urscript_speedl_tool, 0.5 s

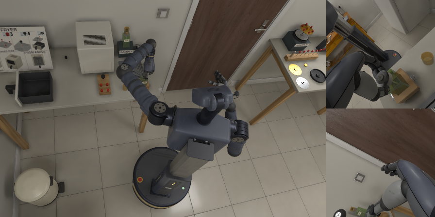R 556 1179 905, -82 -10 57, 56 11 82, 96, tips 15 -12 123, 21 106 124, 4 106 125, -13 107 122, -28 104 102. L 124 1351 988, 0 100 -1, -3 1 100, 33, tips 16 -23 124, 25 -71 126, 6 -70 125, -10 -43 56, -22 -42 51. Base. Camera 2351, 16 87 47, 98 -18 0

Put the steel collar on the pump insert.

speedl(in_tool([0.000, 0.000, 0.000, 0.00, 0.00, 0.00]), a=5) # right
rq_move(0) # right
set_thumb([0.000, 0.000, 0.000]) # right
set_index([0.000, 0.000, 0.000]) # right
set_middle([0.000, 0.000, 0.000]) # right
set_ring([0.000, 0.000, 0.000]) # right
set_little([0.000, 0.000, 0.000]) # right
speedl(in_tool([0.001, 0.001, 0.000, 0.00, 0.00, 0.08]), a=5) # left
rq_move(140) # left
set_thumb([-0.003, 0.036, 0.005]) # left
set_index([0.002, -0.026, 0.002]) # left
set_middle([0.000, -0.019, 0.003]) # left
set_ring([0.000, 0.000, 0.000]) # left
set_little([0.000, 0.000, 0.000]) # left
set_base([0.000, 0.000, 0.000])
